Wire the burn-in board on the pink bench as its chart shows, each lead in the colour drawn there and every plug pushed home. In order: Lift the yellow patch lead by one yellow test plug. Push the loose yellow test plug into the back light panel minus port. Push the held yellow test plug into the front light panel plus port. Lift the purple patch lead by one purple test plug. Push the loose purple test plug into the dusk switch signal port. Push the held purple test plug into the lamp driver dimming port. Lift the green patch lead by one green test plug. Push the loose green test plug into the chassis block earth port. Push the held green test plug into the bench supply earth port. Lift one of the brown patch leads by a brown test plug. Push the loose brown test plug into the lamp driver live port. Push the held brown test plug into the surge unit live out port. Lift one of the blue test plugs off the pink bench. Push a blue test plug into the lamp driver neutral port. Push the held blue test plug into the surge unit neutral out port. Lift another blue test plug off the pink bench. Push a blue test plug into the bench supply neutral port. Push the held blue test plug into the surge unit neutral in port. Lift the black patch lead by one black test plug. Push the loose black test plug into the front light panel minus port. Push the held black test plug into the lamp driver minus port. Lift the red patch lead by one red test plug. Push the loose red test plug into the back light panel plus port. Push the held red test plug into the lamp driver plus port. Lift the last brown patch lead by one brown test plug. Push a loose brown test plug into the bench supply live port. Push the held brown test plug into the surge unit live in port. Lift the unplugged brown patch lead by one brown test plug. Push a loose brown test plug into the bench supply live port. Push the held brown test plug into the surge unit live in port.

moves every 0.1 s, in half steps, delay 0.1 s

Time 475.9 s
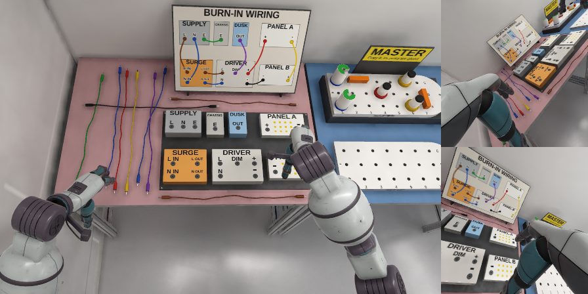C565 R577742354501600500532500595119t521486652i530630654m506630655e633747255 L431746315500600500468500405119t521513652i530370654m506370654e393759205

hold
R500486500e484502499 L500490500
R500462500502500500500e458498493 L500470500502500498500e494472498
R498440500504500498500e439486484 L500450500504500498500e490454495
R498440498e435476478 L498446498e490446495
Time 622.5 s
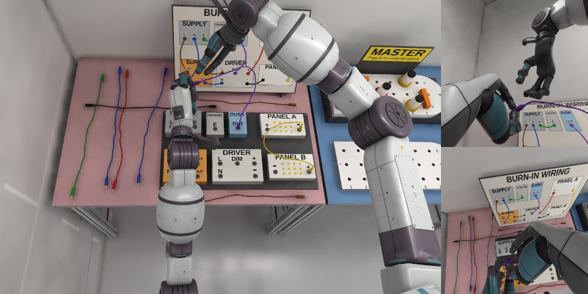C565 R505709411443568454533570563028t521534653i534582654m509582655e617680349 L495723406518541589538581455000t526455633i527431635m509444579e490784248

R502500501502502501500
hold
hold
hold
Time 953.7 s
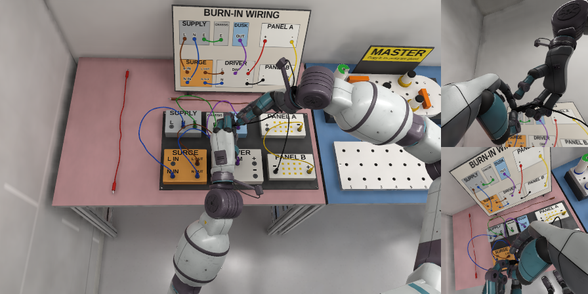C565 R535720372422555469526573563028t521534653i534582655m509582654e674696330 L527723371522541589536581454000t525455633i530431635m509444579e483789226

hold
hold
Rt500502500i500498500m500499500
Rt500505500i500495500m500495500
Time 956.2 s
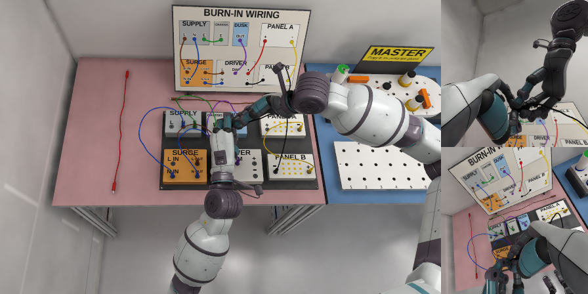C565 R534721371422555469526573563002t521545653i534567656m509568654e674696330 L527723371522540589537581454000t526456633i530431635m509444579e483789225

hold
hold
Lt500501500i500499501
Lt500503500i500496501
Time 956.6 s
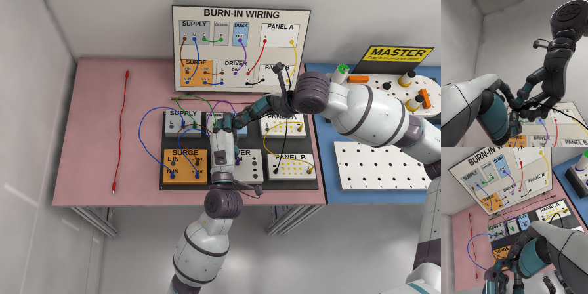C565 R534721371422555469526573563002t521545653i534566655m509568654e674696330 L527723371522540589536581454000t526457633i530430634m509444579e483789225

Lt499508501i499490501m500501504
Lt499509502i499487501m500500507
Lt499504500i497487501m500500507
Lt499499499i497492501m500500507
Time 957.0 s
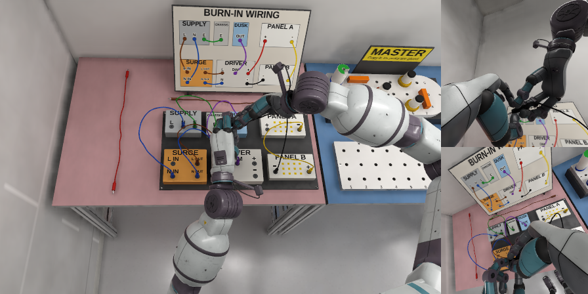C565 R534721371422555469526573563001t521546653i534565655m509568654e674696330 L527723371522540589536581454011t525464634i529422635m509445583e483789225

Lt499498499i497501500m500501506
Li499504500m500501505
Li500504500
Li500502500m500500502
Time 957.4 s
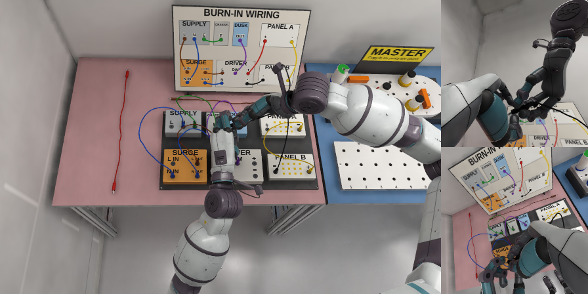C565 R533721370422555469526573563000t521546653i534565655m509568654e674696330 L527723371522541589536581454012t524464633i526418635m509445591e483789226

hold
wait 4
L496500499
L480502490
R503500499500498500500 L461506479500498500500e465496472
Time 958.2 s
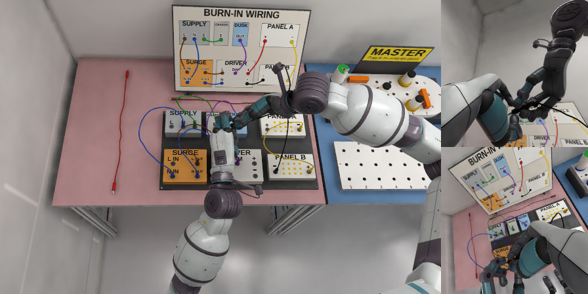C565 R534721371422555469526573563000t521546653i534565655m509568654e674696330 L527723371522541589536581454011t524464633i526420635m509446593e483789225

R514500497505494498500 L435514468494494498500e457496456
R527500495511486493500 L415524460487486495500e459496449
R528508489520474486500 L401532455476476489500e481502454
R521518482527464480500 L395540455467466486500e502506471
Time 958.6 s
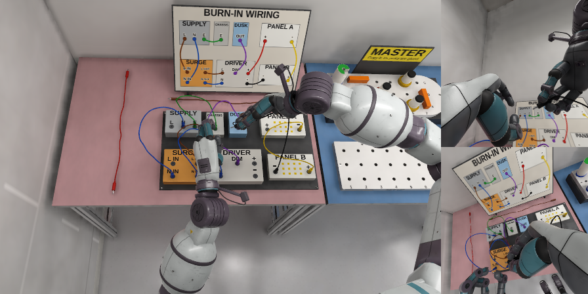C565 R537722370426559467524569569000t521546653i534565655m509568654e676695329 L512727364517545588541577452011t524464633i526420635m509446593e475789218

R514528480530458477500 L392544458461460484500e517508489
R511526481530458477500 L389544459459456483500e522506504
R510528480529458479500 L389546459459456483500e523504517
R510530478531458480500 L391548460459456483500e522504527
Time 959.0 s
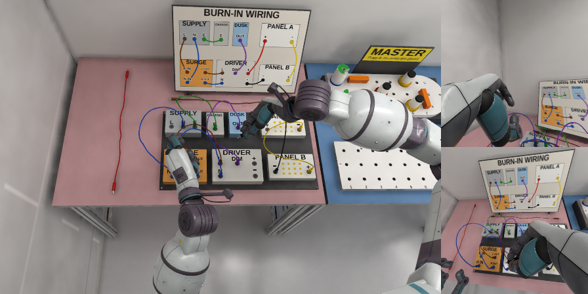C565 R541727366447576462510550586000t521546653i534565655m509568654e676693329 L490736355502565576563558448011t524464633i526420635m509446593e476790213

R511530476531458480500 L393552460457456484500e520502537
R511526476532460478500 L392554462457456484500e516498544
R510528478530460477500 L394560463457456484500e510494547
R509532476530458477500 L394564463458458482500i500501500e503492550
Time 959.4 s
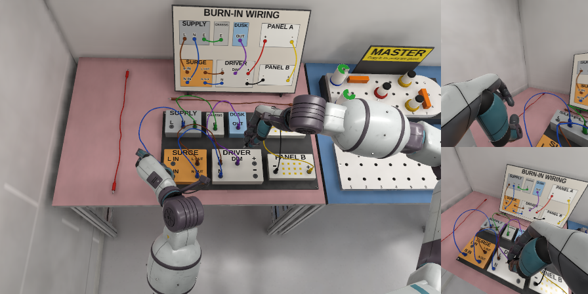C565 R545734361470590469490530595000t521546653i534564655m509568654e676692330 L467748346493584554583535457011t524464633i526420635m509446593e479790218

R510530474529458479500 L395566466458458482500t500500499i500502499m500500499e496490550
R510532474531458479500 L397570466457458484500t500497499i500504499m500500497e490486550
R512532474531458480500 L399572467457458484500t500501500i500501500m499500500e486482550
R512536473529460479500 L403576468459458485500t500500501i500499501m500500501e481482544
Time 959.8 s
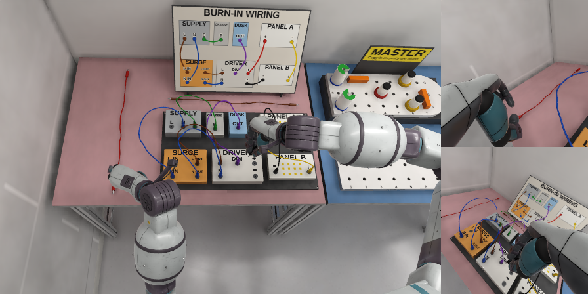C565 R547741357493598484464513593000t521546653i534564655m509568654e676691330 L446762338493596527596514475008t524463633i526422635m509445591e479788226

R514542473529460479500 L415584471462464486500m500500502e484486530
R513546475530458477500 L432588477470472489500e488492515
R515554476530458477500 L457592484481482493500e500502496
R517562477529460479500 L476588491490490498500
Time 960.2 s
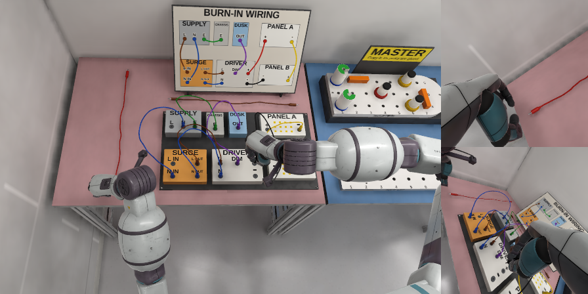C565 R551749352510599506440502580000t521546653i534564655m509568654e677692329 L430780332499600503600501496010t524463634i526421636m508446593e476786232

R517572483525466484500 L492572497496496500500
R517576489522472487500e514526486 L500550500
R516578497514480490500 L502526501
R513574505508488495500 L500512500
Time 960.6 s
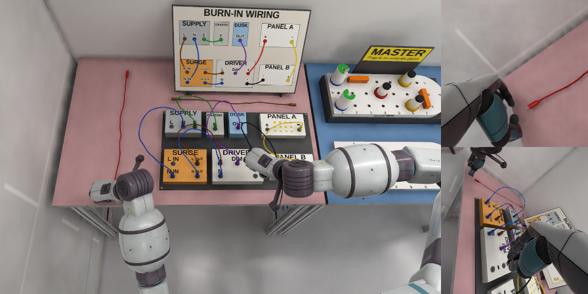C565 R555764350519595526423498564000t521546653i534564655m509568654e679697327 L428793331500600500600500499010t524463634i526421636m508446593e478788229

R508562507
R506546507
R503524503
hold
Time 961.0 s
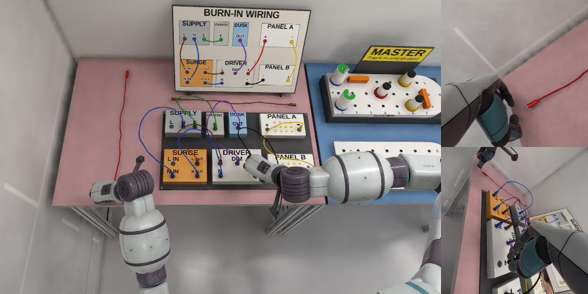C565 R556775352519594529421498561000t521546653i534564655m509568654e680703325 L428794331500600500600500499010t524463634i526421636m508446593e479788228

hold
hold
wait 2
R500498500
hold
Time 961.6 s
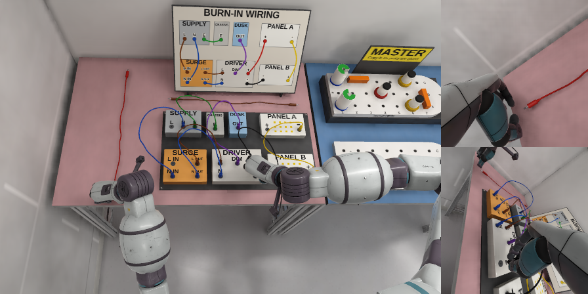C565 R556776351519594528421497561000t521546653i534564655m509568654e681703324 L428794331500600500600500499010t524463634i526421636m508446593e479788228

hold
hold
R501510498497500503500 L497508514
R501518496493500508500 L495518530
R503522499 L494526540500502500500
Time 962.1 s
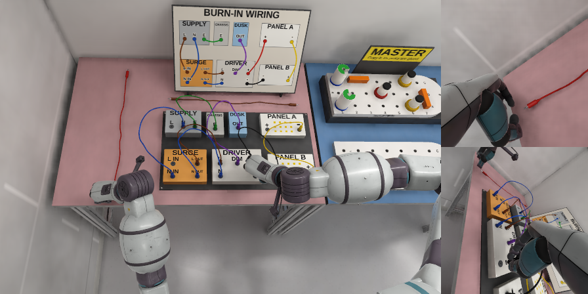C565 R556776351518594528421497561000t521546653i534564655m509568654e681704324 L428794332500600500600500499010t524463634i526421636m508446593e479788228

R500516504496500505500 L493526542
R500514506e500498500 L495526530
R498510506 L498524518
R499510502 L500514506
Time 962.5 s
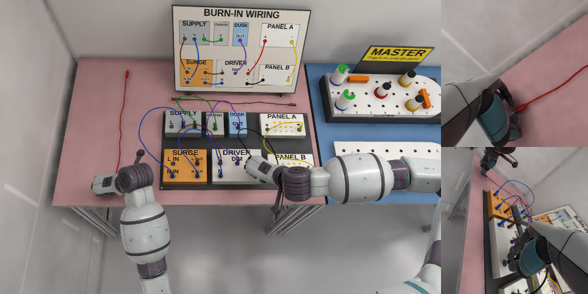C565 R557780352515596524421497561000t521546653i534564655m509568654e682705323 L427799339500600500600500498010t524463634i526421636m508446593e479787233

R501510498
R501508498
hold
hold
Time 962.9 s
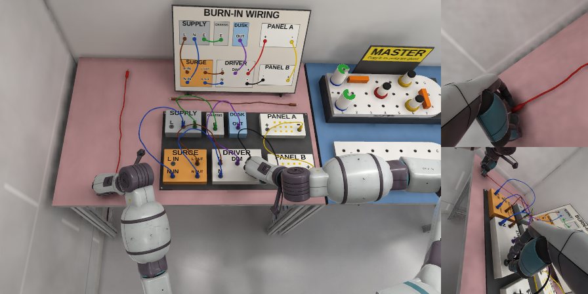C565 R557781352515596525421497561000t521546653i534564655m509568654e682705323 L427801340500600500600500498010t524463634i526421635m508446593e480787233

Li499499500
R500502500t502512496i499493497m499494497 L499502502
R502508501t502519493i498490496m499490496
R502516501t503522492i497489496m499489495 L500502504t500498499i500501500
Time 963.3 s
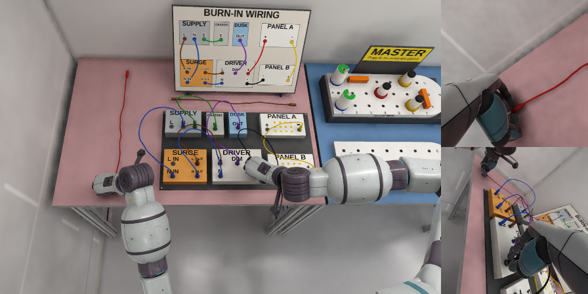C565 R556782352515596525421497561000t521546653i534564655m509568654e682705323 L427801340500600500600500498010t524463634i526421635m508446593e480787233

R502522501 Lt500495499i501504500
R502524501
R504526501 Lt500497500i500504500
R504528501 L499502502i500504501
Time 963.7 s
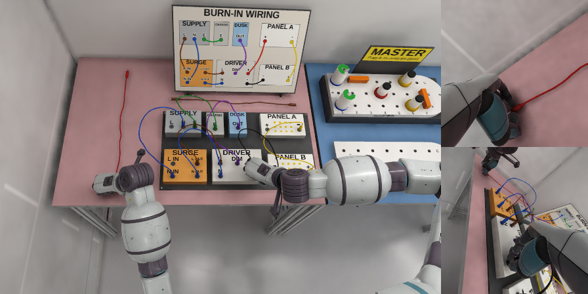C565 R557784351515596525421496561000t521547653i533561654m509568654e682707322 L427801341500600500600500498004t524459633i527424635m508446593e480786234

R506524502 Lt500498501i500504501
Lt500497500i501504500
Lt500496500i501505500
R505520504 Lt500500499i500500501
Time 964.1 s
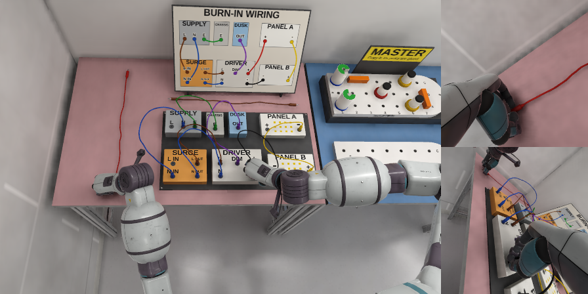C565 R557785351514596525421496561000t520548652i533560654m509568654e682707322 L427801340500600500600500498000t524457634i527428635m508446593e480786234

Lt500496497i500503498m500500498
Lt501491495i501508496m500501496
Lt502488494i502511494
Lt502489495i502510495m500500496
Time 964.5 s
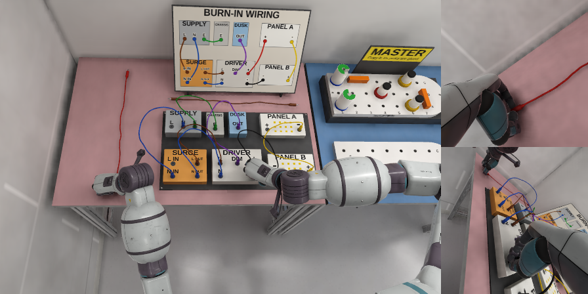C565 R557785351514596525421496561000t520548652i533560654m509568654e682708322 L427801340500600500600500498000t524456632i527429634m509446591e480787234

Lt502489495i502511495m500500496
Lm500500496
Lm500500496
R503516503t503512495i499499498m500495497 Lm500500496
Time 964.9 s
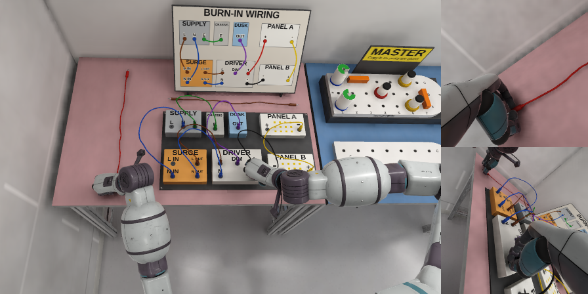C565 R557785351514596525421496561000t520548652i533560654m509568654e682708322 L427801340500600500600500498000t524455632i527430634m509446586e480787234

R503514503t501499499i501510501m500505500
R501510503t501489501i502516501m500510500 Lm500500497
R499506502t501487502i501518502m500512501
R497498501i500517502m500510501 Lm500499498
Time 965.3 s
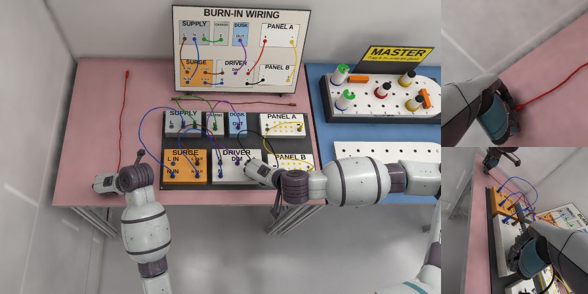C565 R557786351514596525421496561003t521545652i533565652m509573654e682708322 L427801341500600500600500498000t524455632i527430634m509446581e480787234

R498496499i500515501m500504500
R498496499t500499500i500511501m501500500 Li502511494m500498498
R500494500i500501501m500498500
Ri500496500m500499500
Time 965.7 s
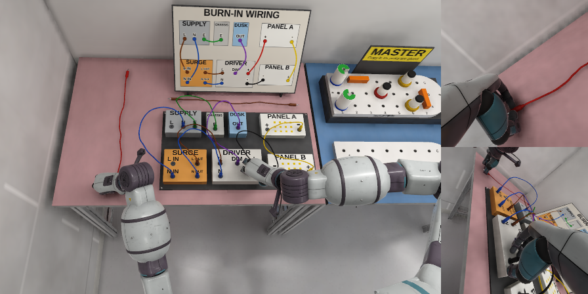C565 R557785351515596525421496561027t522535654i534585654m509582654e682708322 L427801341500600500600500498000t524455632i527430635m509445579e480787234

R501500498
Ri500497500
hold
Ri500499500
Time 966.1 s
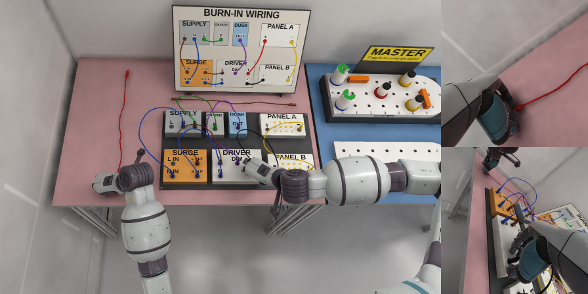C565 R557784351515596525421496561025t522535653i534581655m509580654e682707322 L427801341500600500600500498000t524455632i527430635m509444578e480787234

hold
hold
R500504500
hold
hold
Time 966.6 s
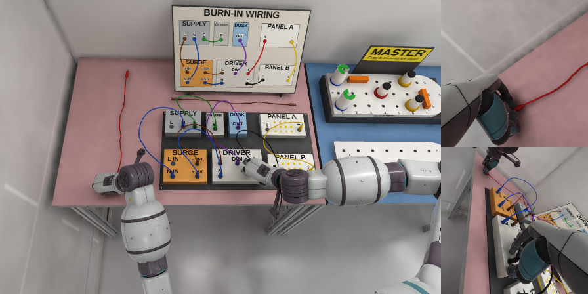C565 R557785351515596525421496561024t522535653i534580655m509580654e682707322 L427801341500600500600500498000t524455632i527430635m509444578e480787234

hold
hold
R495482492e495488507 L501482498
R488460487 L502458501500502500500
R474428495 L499422504504506501500t502490496e477486517
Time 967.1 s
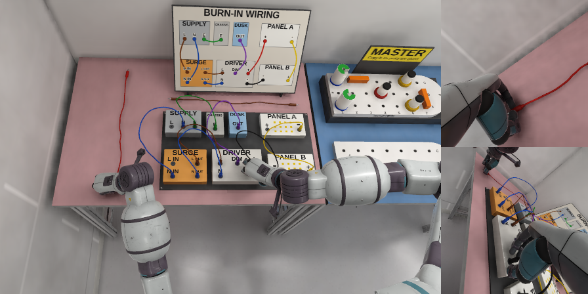C565 R556784351515596525421497561024t522535653i534580655m509580654e682707322 L427800341500600500600500498000t524455632i527430635m509444578e480787234

R467410507501502496500 L493404508506510502500e468484518
R463388520504502495500 L479386518516522504500e458482510
R463376525504502495500 L467382526523534506500e451482501
R472368519502502494500 L457380531529542509500e444482490
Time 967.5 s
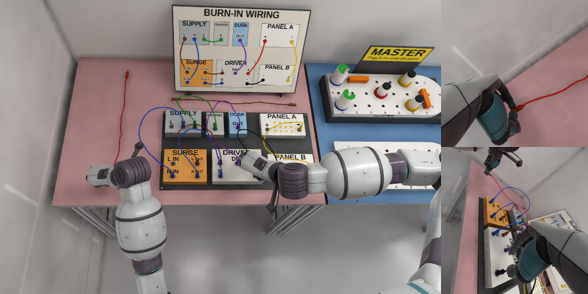C565 R551766352516595526421496562024t522535653i534580655m509580654e677700328 L425781343498600506599503490000t524455632i527430635m509444578e474783237

R474370507502502494500 L454380532533544510500e443482487
R444394501504502495500 L451378533535546509500e441478487
R406428499505504493500 L453380534535546509500e440476489
R374466500505504493500 L448382536535546509500e440472490
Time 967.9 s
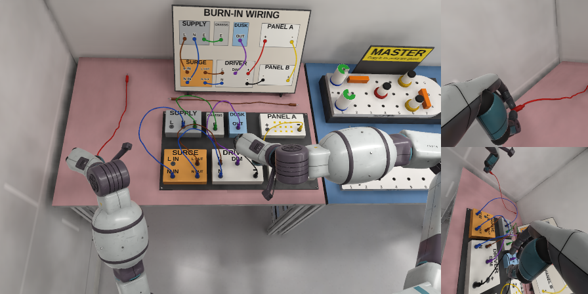C565 R543741354519594528422497563024t521535653i534580655m509580654e668687335 L417756350496596527591515462000t524455632i527430635m509444578e462779236

R360488504505502493500 L446384537535546509500e439466492
R356500502504502495500 L446380537537546509500e437462496
R360500499506502496500 L451378535537546509500
R363502496505502498500e346500518 L453386534535544509500
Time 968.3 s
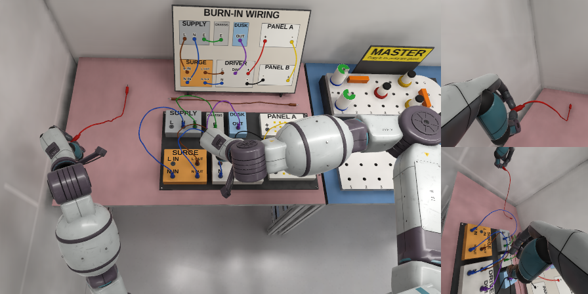C565 R517736355524592530423499564024t521535653i534580655m509580654e637685346 L407732359501587548574532441000t524455632i527430635m509444578e449772235

R361500500505502498500e350494508 L455388535534542506500
R361502502505502498500e351494498 L459398536532540505500
R361508502506502496500e355500489 L465412536530536507500
R363518502e358504480 L477424538526532505500
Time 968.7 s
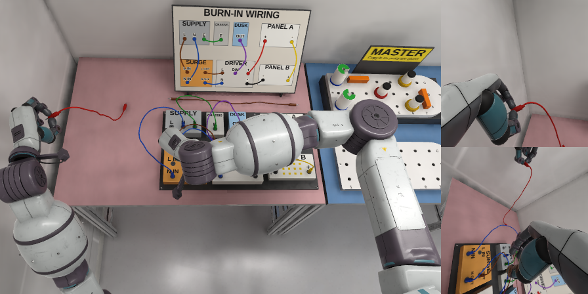C565 R489736355527591532425500566024t521535653i534580655m509580654e606684348 L399709366513576564552549430000t524455632i527430635m509444578e436761238

R367534502505500498500e366512472 L492430540522528504500
R385566500506500496500e380532466 L513450541516524502500
R404590501508502496500t500499500i500502500m500501500e399546463 L530466541513518500500
R431602502t500496500i500505500m500504500e430574464 L539482538506514500500
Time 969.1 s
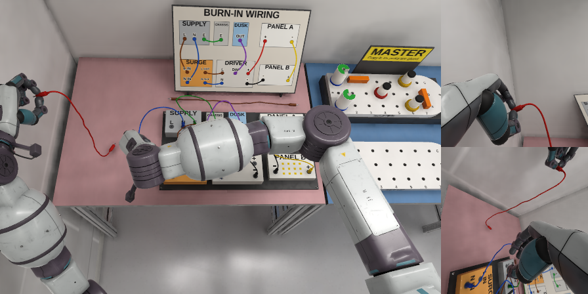C565 R462743355532589533426501567024t521535653i534580655m509580654e577686343 L397694374524567570536561429000t524455632i527430635m509444578e430753244

R456600503504500500500i500504500m500504500e457588467 L543488533504510500500
R478582502504500500500e477574476 L546492530502508501500
R489558502e489556483 L546494530500506500500
R495528502e499534491 L545492529501506498500
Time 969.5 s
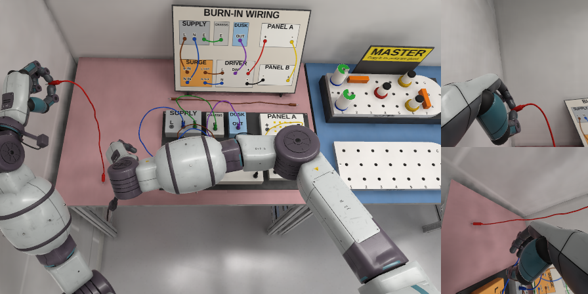C565 R451762355534587535427501568032t521532653i534584655m509584654e565701336 L406692381530565570530563428000t524455632i527430635m509444578e432751250

L545496529501506498500
L545498529500508500500
L545494529500508500500
L539496527500506500500
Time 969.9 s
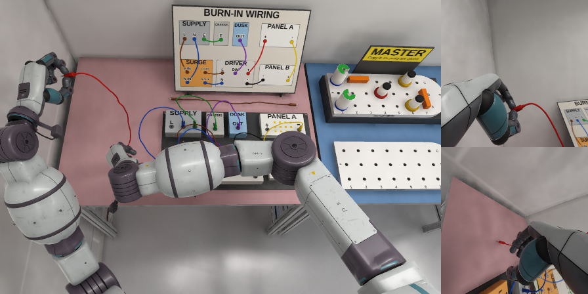C565 R451765356534587536427500568033t521532653i534584655m509585654e565705335 L415690387533565568526563427000t524455632i527430635m509444578e435750255

L532498523500504500500
L519498511
hold
hold
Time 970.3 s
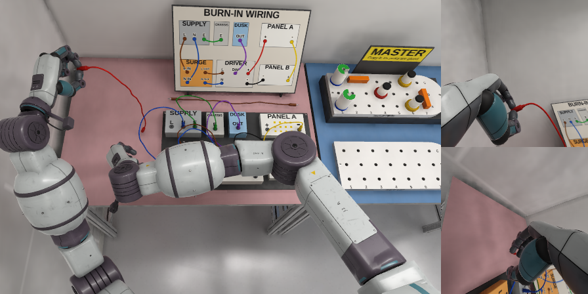C565 R451765356534587536427500568033t521532653i534584655m509585654e565705335 L422690392535565567524563426000t524455632i527430635m509444578e437750258

hold
Lt502491497i502511493
hold
hold
